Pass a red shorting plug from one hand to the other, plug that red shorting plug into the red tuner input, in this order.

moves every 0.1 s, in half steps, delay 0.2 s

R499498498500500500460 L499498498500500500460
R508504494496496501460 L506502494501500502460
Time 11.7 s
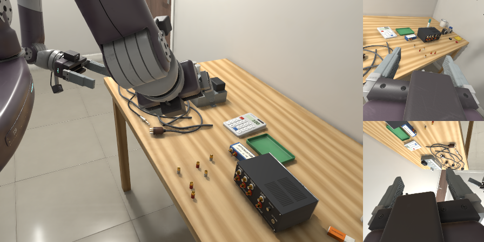C535 R505571373528567569407536504094e455473330 L447598451594520471473492404094e392519481

R525512490490492499460 L517508489502498503460
R540526485482486502488 L530514484502498506464
R551538475475482502500 L543520481501496509500
R554544469468482500500 L549524479502496511500
R550546464464484497500 L549526476502496511500
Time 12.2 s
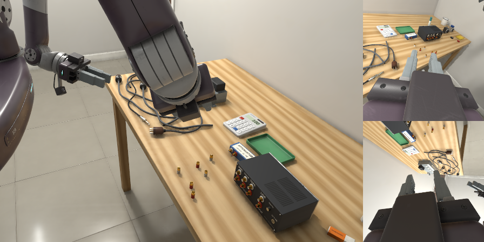C535 R513576370521575563407534491044e461476331 L453601449593524473474492404028e400520480

R543546464463486496500 L545526477504494509500
R537546465464486493500 L544526475504494509500
R532546469464484490500 L545526477502494511500
R530548473466484489500 L545526477502496511500
R525548480468482488500 L545526477502496511500
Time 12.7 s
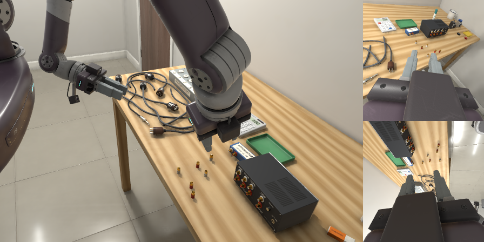C535 R525589361517590539411531466044e470484334 L466608443592533477479492403028e421523473

R519548489471480486500 L545528477503494512500
R512550499473476485500 L545528477503494512500
R502554506474474483500 L543528478505494511500
R492556513477472484500 L543530478504494509500
R485556517480470485500 L543530478502494511500
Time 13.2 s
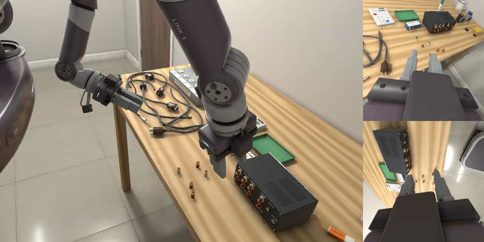C535 R530603359523596519424530442044e476491340 L479616437589542482483492402028e439525459

R478556522483470485500 L544530480503496512500
R474556522483468485500 L544530480504496514500
R470556520483468485500 L543530478503494512500
R467554520486468486500 L542530479503494512500
R465550519487468485500 L542532479504494514500
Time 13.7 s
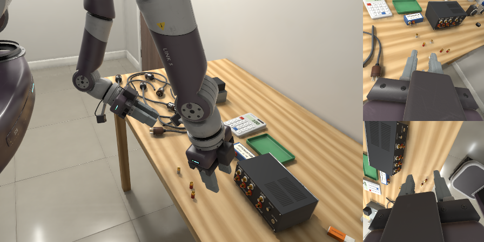C535 R526618365531595511448526419044e478501349 L491624432585551487488493401028e451527444

R466548518486468483500 L542532479504494514500
R471544517486470483500 L540534480504494514500
R474540515485470481500 L539536483504494517500
R479536512485470481500 L540536485504492517500
R483532511484472480500 L539536483504492517500
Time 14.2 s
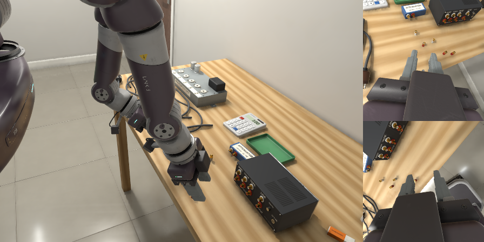C535 R518631370542590509477520405044e474513356 L503634427578562493494495400028e458529431

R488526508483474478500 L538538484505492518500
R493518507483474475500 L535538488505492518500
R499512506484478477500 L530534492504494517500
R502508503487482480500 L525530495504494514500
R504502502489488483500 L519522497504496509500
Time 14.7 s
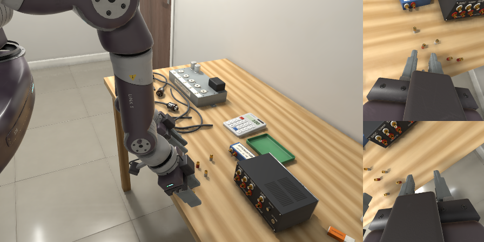C535 R516637372557582508503507400044e472522362 L513644423568573500502498400028e463533423

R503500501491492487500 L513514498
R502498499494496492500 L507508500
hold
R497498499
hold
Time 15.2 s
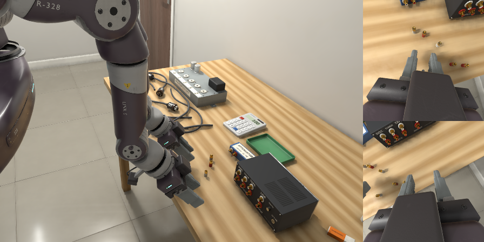C535 R517638373564577507511500401044e472525364 L517648423565576502504500400028e464537421

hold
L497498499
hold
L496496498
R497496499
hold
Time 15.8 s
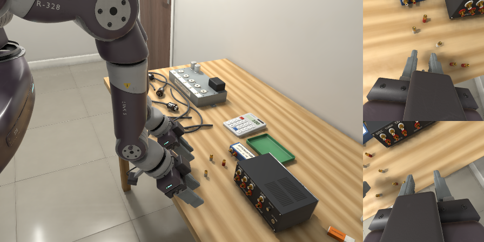C535 R517638373564577507511500401044e472525364 L516648423565576502504500400028e464536421

hold
L498498501
L501498502500500500496
L516496502
L534494504
L548494506
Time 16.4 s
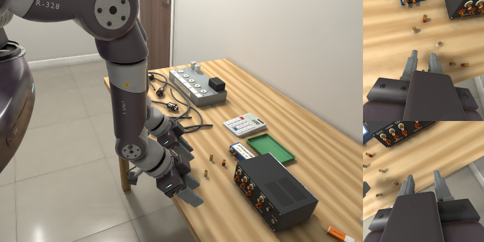C535 R517637373564577507511500401044e472525365 L517648423565576502504500400024e464536421

L553494508
L555496506
L555498506
L556502508
L555508506500500500500
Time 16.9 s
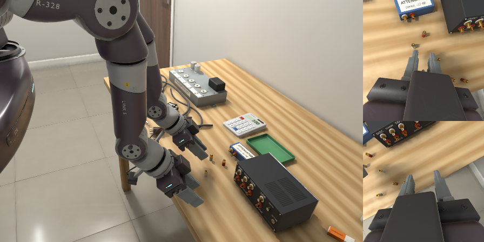C535 R517637373564577507511500401044e472524364 L530647425565576502503500400024e466540422

L549518505
L544524504
L533524502
L522520500
L512514499
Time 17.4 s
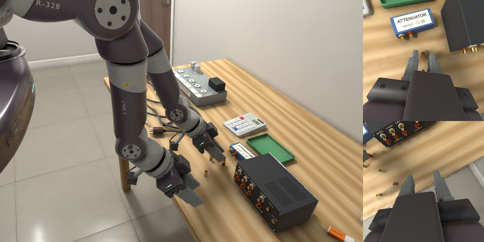C535 R517637373564577507511500401044e472524365 L544652426565576502503500400024e468551423

L504506499
L500502500
hold
hold
L499496498500500500496
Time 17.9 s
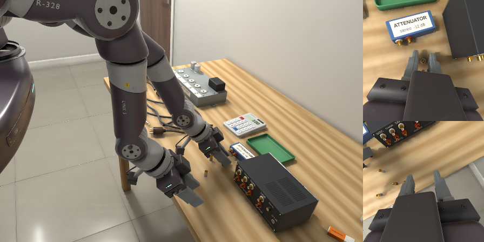C535 R517637373564577507511500401044e472524365 L547655426565576502503500400024e468555423

hold
L498498497
L498498497500500500480
hold
hold
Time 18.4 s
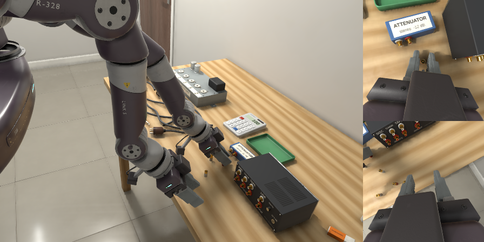C535 R517637373564577507511500401044e472524365 L547655426565576502503500400010e468555423

hold
R499498498500498500500 L497496499
R500498500501496497500 L494482499
R501496502501492494500 L493466497
R505494504502484492500 L491454490492500503500
R508490504504478488500 L487450480484500506500
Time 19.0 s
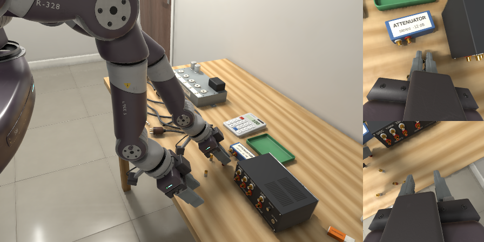C535 R517637373565576508513500401044e472525364 L546653426565576502503500400010e468551422

R509490506504472485500 L483452475476500507500
R511490509506468484500 L480458470470502508500
R511490512505468482500 L475462463466502511500
R511490512505468482500 L473464460466502511500
R508492512507466481500 L473468460465502509500
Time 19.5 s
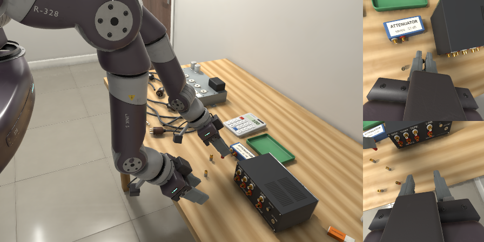C535 R520636375569567526535501406044e475528357 L543641420561578488504482402010e470536425

R508492512507466481500 L472470459465502509500
R506492513505466482500 L474474457465502509500
R507492514505466482500 L474476457466502511500
R506494516507466481500 L473480460466502511500
R506494516507468481500 L474482462465502509500
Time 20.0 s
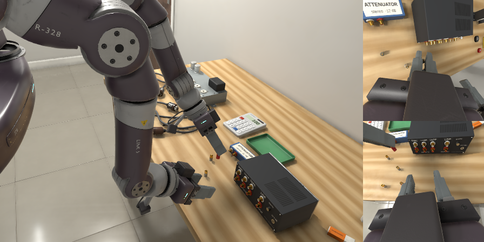C535 R522634379567555550561497421044e479534348 L537633410555576465506454411010e470529427

R506494516505468482500 L478486464467502508500
R504496517505466482500 L480488467467502508500
R502498518505466482500 L481490472465502509500
R504498517505468482500 L483492475467502508500
R503498515504470485500 L488496482471502507500
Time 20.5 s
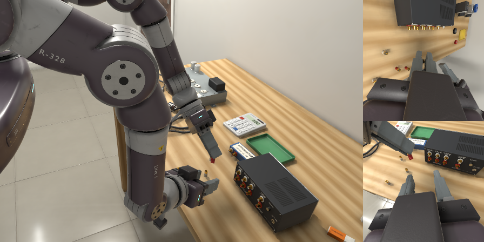C535 R524633383557542571581488442044e482541340 L532630401549566443509431428010e471531430

R502498513504474488500 L492498488476502507500
R499498510503482491500 L494498494482500505500
R498498508502488492500 L496498498487500502500
hold
hold
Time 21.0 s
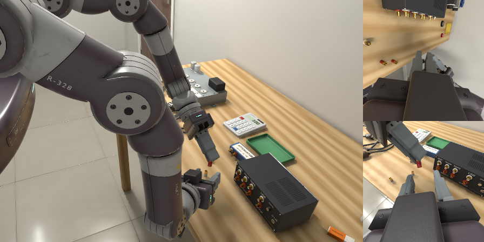C535 R525633387544533583590480460044e484547336 L530629397545555430513418444010e471537433

hold
R500498507502500499482
R502500518
R504500524503500501500 L497498499498500501500
R504498524
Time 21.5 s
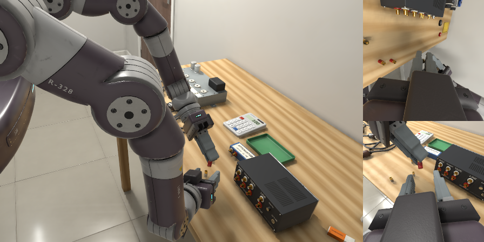C535 R525633388543532584590479462026e484548337 L530629397545554428513417446010e471538433

R505496521
R504496517
R501496509
R499498506
R498498501
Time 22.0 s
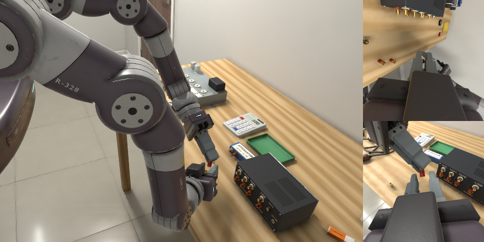C535 R527633393543531585590480461026e484548341 L530629397544553428514417446010e471538433

hold
R497496499502500499474
R498498501
hold
hold
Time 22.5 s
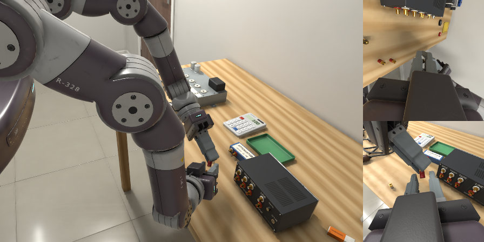C535 R526633394543531585590480461011e484549341 L530629397544553428514417446010e471538433

hold
hold
L497498499500500500520
hold
hold
hold
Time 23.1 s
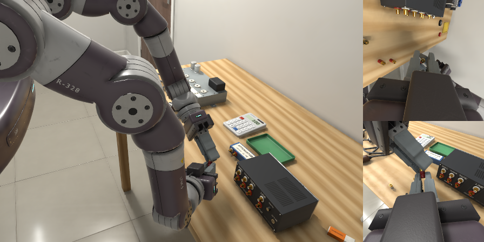C535 R527633394543530585590480461010e484549341 L530629397544554428514417446030e471538433

R497500495498502501500 L498492504
R495504489 L499482513
R494508484499508506500 L503476519505500497500
R498512482499514513500 L512476521512502489500
R502512482497520521500 L519478521519502485500
R505514482497524524500 L527480518522502483500
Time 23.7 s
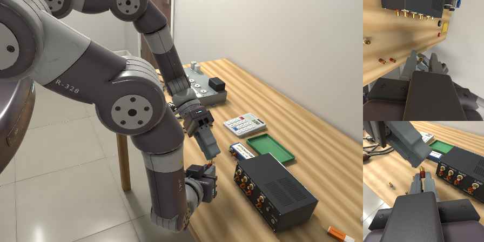C535 R526635391546533583589482458010e484549341 L531626400545555429512418444030e470534435

R505516487495528525500 L534484515522502483470
R509516489495528525500 L541486514521502481500
R512514492496528527500 L544490511521500481500
R514514496496528527500 L548496506522500483500
R516516499495528525500 L550500503524500482500
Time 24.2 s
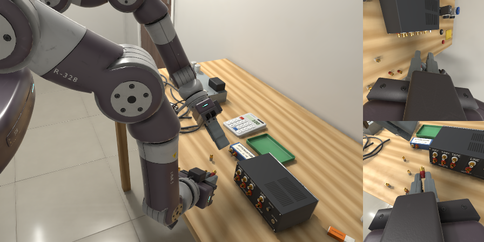C535 R528639388554546570579499439010e483544344 L540622405553559439499429430000e470531433

R517516500495528525500 L552504501524502482500
R518518502495528525500 L549510498521502481500
R521518505496526527500 L548514499521500481500
R522522507496526527500 L545518499523500480500
R522524507495528525500 L543524495524500482500
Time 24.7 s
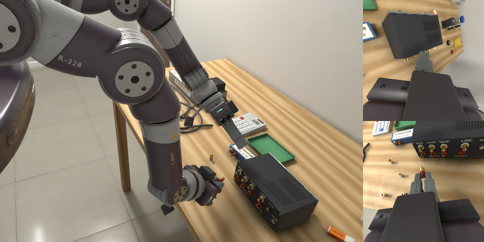C535 R534644388557562554560514421010e483542351 L554624405562561450487445417000e472538428

R519524507496524522500 L535528495522500483500
R518522509497518517500 L525526495519500485500
R516520509499510510500 L518524498514500488500
R512518507 L512522497
R508512502500502500500 L505516497
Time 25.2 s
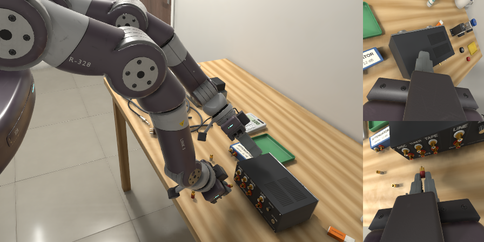C535 R540651390554574541539521410010e483545356 L563630404570560461480464409000e472549424

R503504501
hold
hold
hold
hold
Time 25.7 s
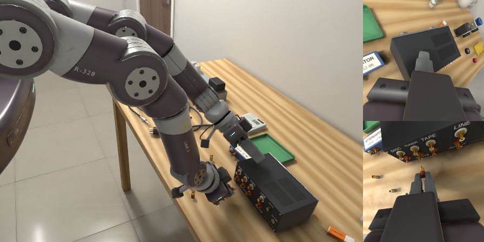C535 R541654390554574540538521410010e483547356 L565633404571559462479466408000e472553423

R503498501 L497504499
R507498503 L497510499
R509498503 L496512498
R509498503 L494512499
R508498504 L496510501
R508498504 L496510501
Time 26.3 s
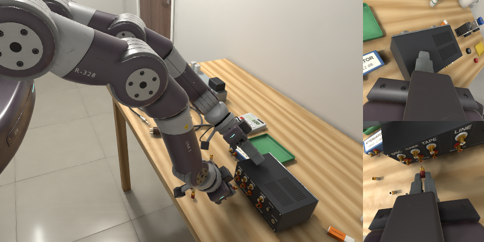C535 R543654391554574540538521410010e484548356 L565636404571559462479466408000e471556423

R508498504 L496516501
R507500503 L496522501
R509500503 L496528501
R513500505 L494532499
R516500506 L492532498
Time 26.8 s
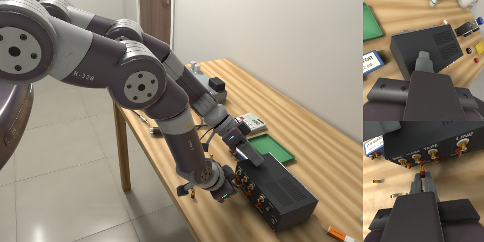C535 R545653392554574540538521410010e484550357 L565636404572558461478466409000e470560423

R523498509 L489532498
R525498512 L488532496
R527496511 L485532496
R527496511
hold
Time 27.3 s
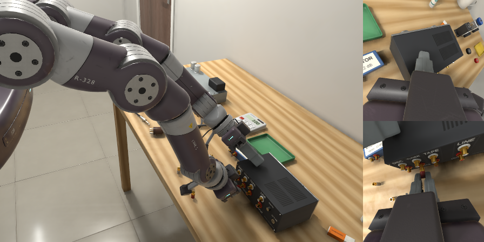C535 R547654393553575539538521410010e485551357 L565636404573557462478466408000e470559423

R514494507501500497500 L485532496500500507500
hold
R511496505
R505496504
R503496501
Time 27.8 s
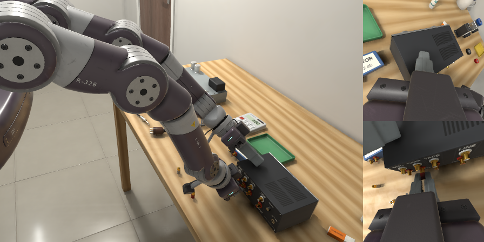C535 R548654393553576539538520410010e485551357 L565636404574556462478466408000e470559423

R501496502
hold
hold
R501496502502498499510
R500496500502498499509
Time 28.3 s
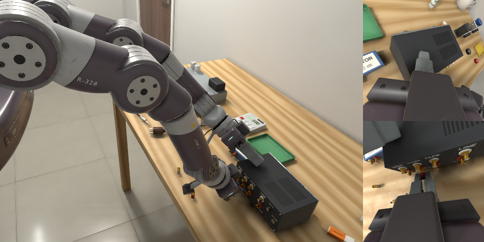C535 R548654393553575539538520410010e485551357 L565636404573556462478466409000e471559423

hold
hold
hold
R496498498 L485522496
R491492494 L483510497
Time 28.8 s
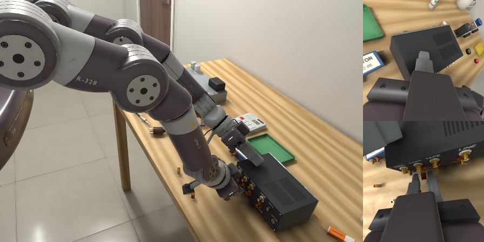C535 R548653393553574540538521410019e485551357 L565636404573556462478466409000e470559423

R483480490 L481490501
R472466487500502500540 L477468506
R467450486499500498540 L474444515
R468442488499500498539 L472438523
R472442490500500500500 L470446530
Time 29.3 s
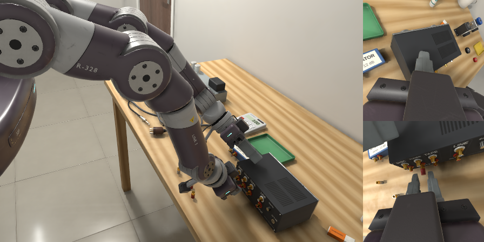C535 R544647391554574540538521410052e484541356 L562631405572558462479466408000e472547424

R476442492 L470454535
R479448495 L472462533
R484454494 L474468530
R488466496 L478478522
R492476498 L484484516
